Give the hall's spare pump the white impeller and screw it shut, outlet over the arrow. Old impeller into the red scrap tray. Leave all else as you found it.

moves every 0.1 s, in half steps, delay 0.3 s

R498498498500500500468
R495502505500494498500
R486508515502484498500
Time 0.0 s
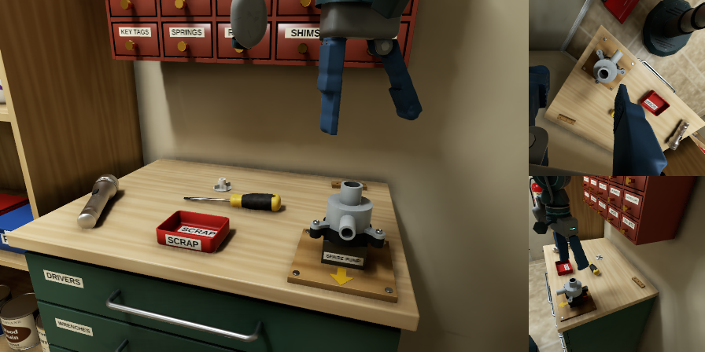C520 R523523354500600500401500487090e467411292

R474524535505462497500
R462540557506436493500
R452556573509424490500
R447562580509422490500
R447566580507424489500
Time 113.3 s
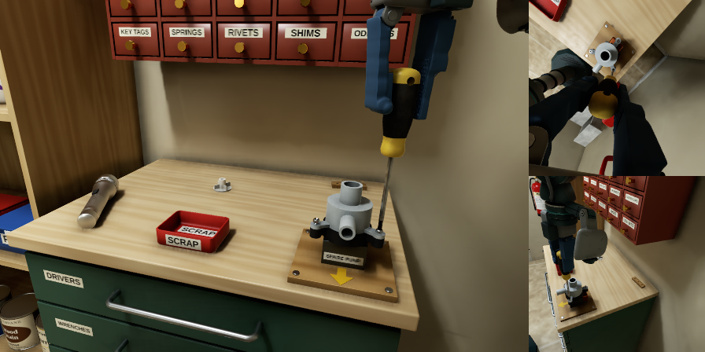C520 R543517347499600497597502523031e477417290

R483500504502386502500
R482500500502386502500
R481500496502388502500
R481500492500388502500
R484500490500388502500
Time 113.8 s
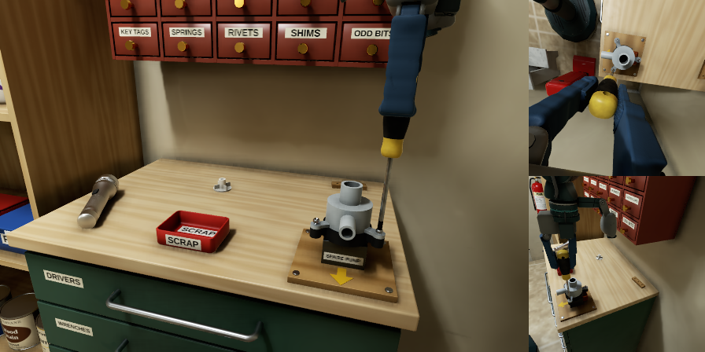C520 R540517350502600497531502595031e475416291

R486500489498388502500
R487500485498388502500
R489500483498388502500
R492500482498388502500
R496500481498390502500
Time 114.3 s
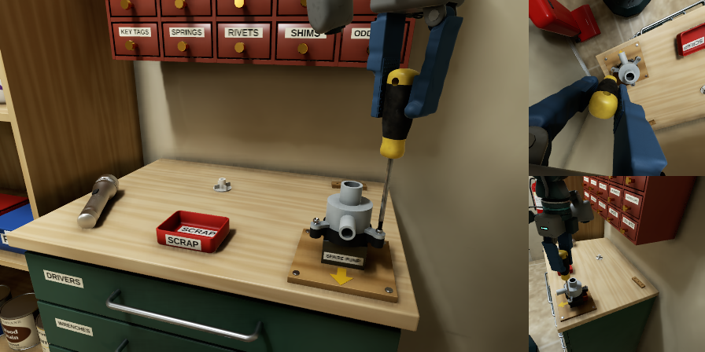C520 R537517348503600501434502575031e471412289

R498500481498390500500
R501500480498388500500
R504500482497388497500
R507500485496388499500
R511500486496388499500
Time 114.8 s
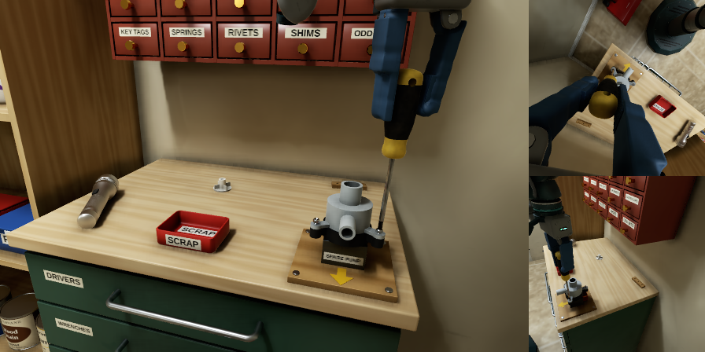C520 R536517344501600504401502483031e470410286

R513500489498388498500
R512500491500388498500
R513500495499388496500
R515500499498392498500
R510500500498410498500
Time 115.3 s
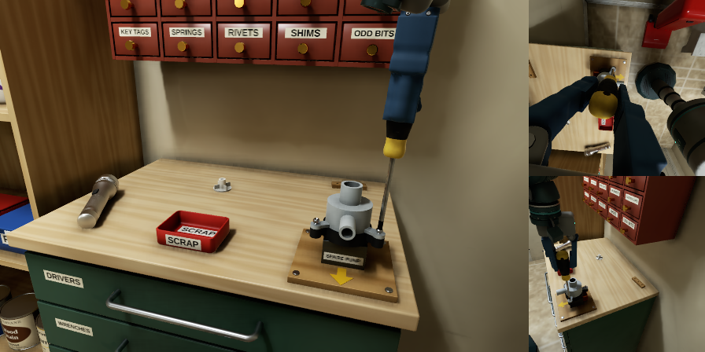C520 R538517342498600503464502407031e473411285

R504500501500432498500
R500500498501462496500
R498500498500486498500
hold
hold
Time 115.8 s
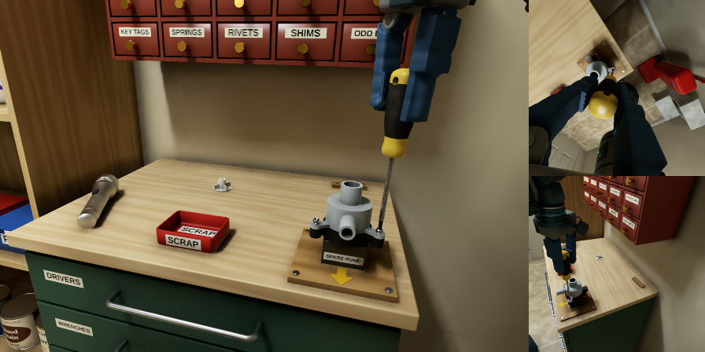C520 R541517342497600501542502409031e475413286

hold
R497492497
R497484497500510500500
R493484496500546500500
R487490493500586500500
R483496494500608500500
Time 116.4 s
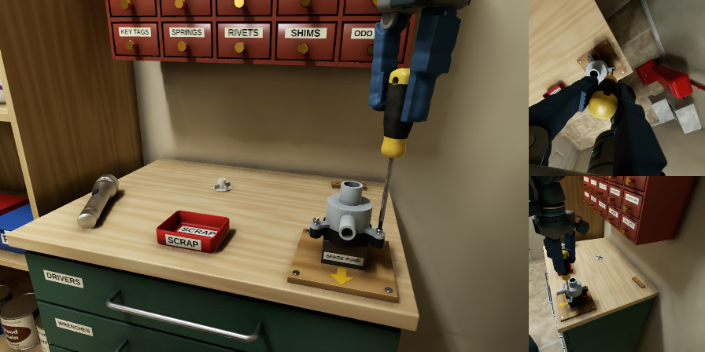C520 R541517342497600501545502411031e475413286

R482496498500612500500
R485496503500612500500
R485498505500610502500
R488496508500610502500
R490496508500612500500
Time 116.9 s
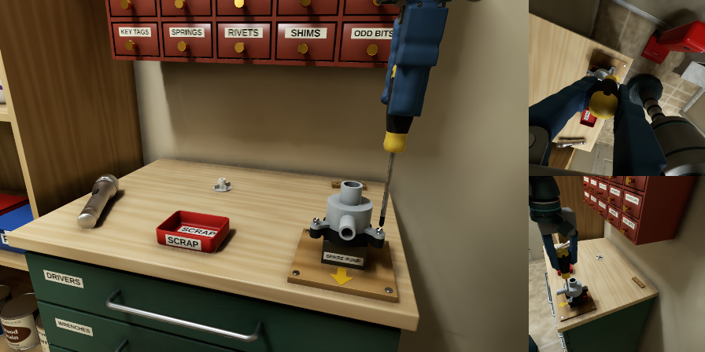C520 R538515342499600502473502404031e472410284

R491496510500612500500
R493496511502612500500
R497496512502612500500
R502496511500612498500
R504498511500612500500
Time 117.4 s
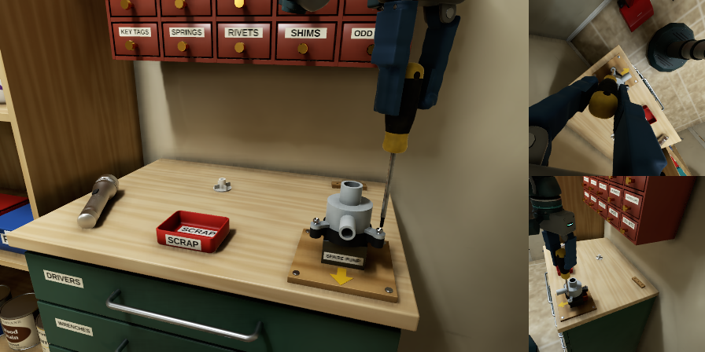C520 R536515344501600502404501473031e470410286

R504498509500612500500
R508496508500612500500
R511496505500610498500
R512496503500610498500
R511498498500612498500
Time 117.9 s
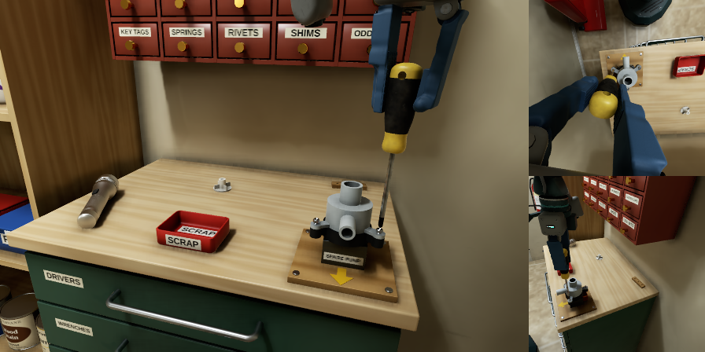C520 R537515348502600499434502575031e471412289

R511496496500612498500
R512496494500612500500
R510496492500612500500
R510498490500612500500
R507496485500612498500
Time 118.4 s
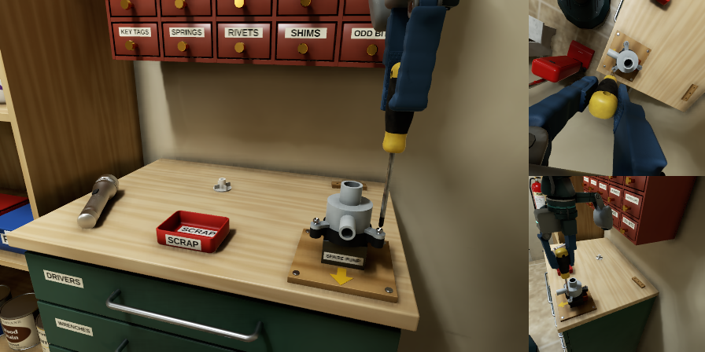C520 R540515349502600498520502598031e473415290

R506496485498608500500
R501496486498592500500
R500496490500568500500
R499496494500538500500
hold
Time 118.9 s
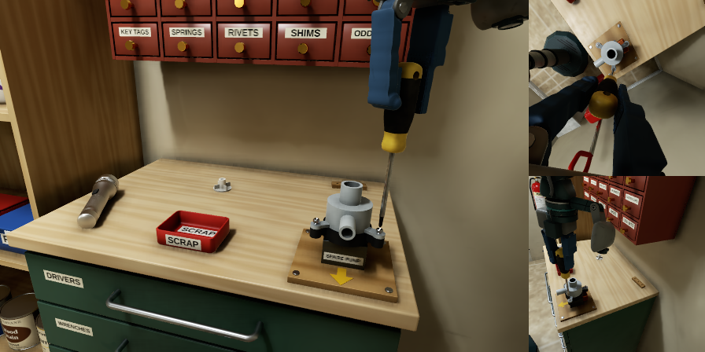C520 R543515347499600498594502534031e476416290

R497498497500502500500
hold
hold
hold
R498498498
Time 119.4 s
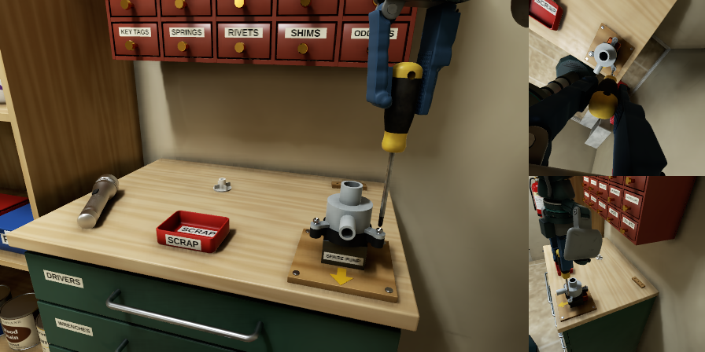C520 R543515346498600498600502502031e476416289

R498502498
R498506498
R498508500500494500500
R497504505500456500500
R493502513500414500500
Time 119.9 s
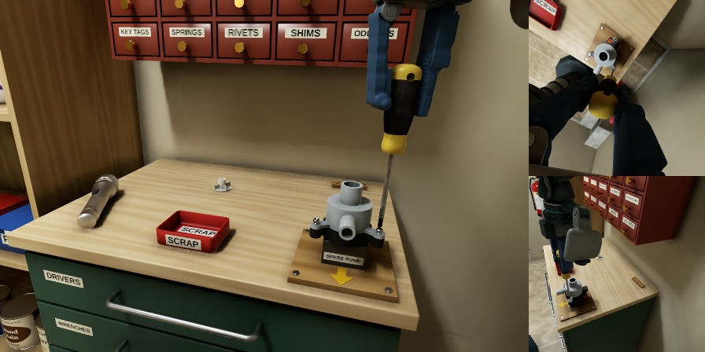C520 R543516346498600498600502502031e476416289

R491502514500392500500
R488500509502386500500
R485500505504386501500
R483500502504388501500
R481500502502388502500
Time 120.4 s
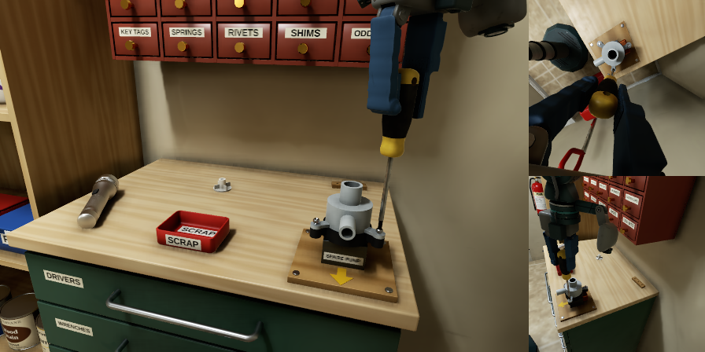C520 R542517349500600496580503560031e476417291

R482500500500388502500
R481500494500388502500
R482500490500388502500
R485500486500388502500
R487500485498388502500
